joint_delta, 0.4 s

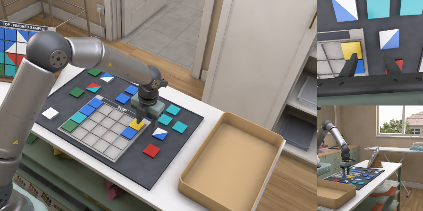R joints 4 35 -15 97 12 50 -24, 563 -143 919, 0 0 -100, 0 -100 0, 54. Torso joints 508. Base. Camera -135 -557 1818, 63 33 -70, 53 -85 7

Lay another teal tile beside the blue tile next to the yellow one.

R570620509288508590467500 B500500500
